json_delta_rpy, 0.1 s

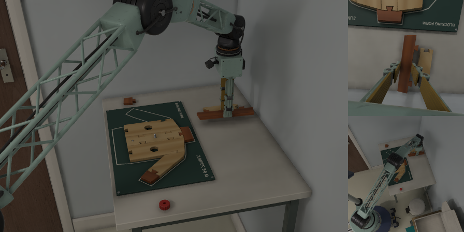R 812 674 62, 0 1 -100, 8 100 1, 40. Base. Camera 359 -657 903, 15 83 -53, 98 -20 -3

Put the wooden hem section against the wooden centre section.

{"arm": {"position": {"x": -17.9, "y": -2.8, "z": 8.1}, "rotation": {"roll": 0.2, "pitch": -0.2, "yaw": -3.4}, "grip": 0.16}}
